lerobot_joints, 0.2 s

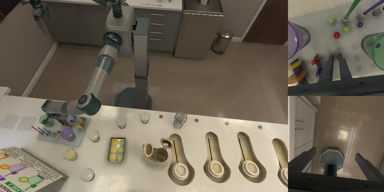R joints 112 12 -90 79 -70 98 -112, 621 1 396, 0 0 -100, 0 -100 0, 128. L joints 32 90 -57 102 85 -65 -87, 407 633 24, 0 0 -100, 98 -18 0, 17. Torso joints 846. Base. Camera -222 1100 1202, 4 -55 -83, -100 -9 1
{"right_j1.pos": 111.8, "right_j2.pos": 12.3, "right_j3.pos": -90.4, "right_j4.pos": 79.3, "right_j5.pos": -69.8, "right_j6.pos": 97.9, "right_j7.pos": -111.7, "right_grip.pos": 100, "left_j1.pos": 31.8, "left_j2.pos": 90.1, "left_j3.pos": -56.9, "left_j4.pos": 101.9, "left_j5.pos": 84.5, "left_j6.pos": -65.3, "left_j7.pos": -87.2, "left_grip.pos": 13, "t1.pos": 846.1, "forward.pos": 0.0, "left.pos": 0.0, "turn_left.pos": 0.0}

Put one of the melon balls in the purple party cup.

{"right_j1.pos": 111.8, "right_j2.pos": 12.3, "right_j3.pos": -90.4, "right_j4.pos": 79.4, "right_j5.pos": -69.8, "right_j6.pos": 97.9, "right_j7.pos": -111.6, "right_grip.pos": 100, "left_j1.pos": 32.4, "left_j2.pos": 91.2, "left_j3.pos": -56.1, "left_j4.pos": 103.0, "left_j5.pos": 85.4, "left_j6.pos": -66.5, "left_j7.pos": -87.1, "left_grip.pos": 12, "t1.pos": 846.2, "forward.pos": 0.0, "left.pos": 0.0, "turn_left.pos": 0.0}
